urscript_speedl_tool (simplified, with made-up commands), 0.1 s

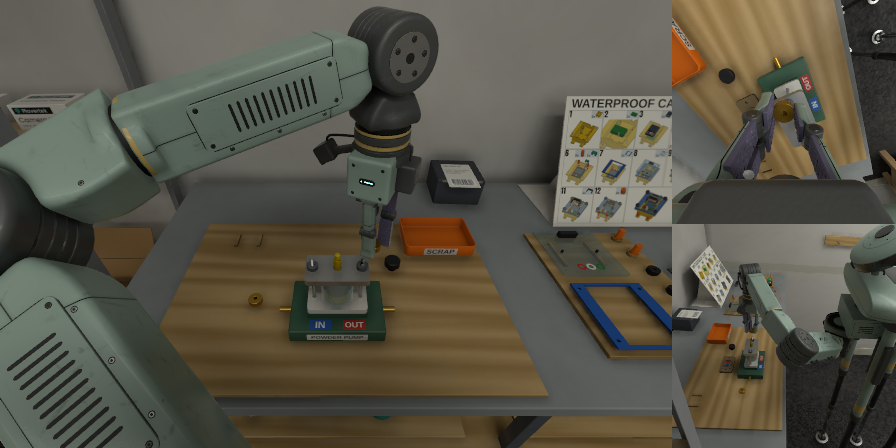R 53 310 346, 0 100 0, -42 0 -91, 22. Base. Head 0 39. Camera 1357, 0 63 78, 100 0 0

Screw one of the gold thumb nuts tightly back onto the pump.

speedl(in_tool([-0.029, 0.015, 0.014, 0.02, -0.02, -0.35]), a=5)
rq_move(225)
set_base([0.000, 0.000, 0.00])
set_head([0.00, 0.00])
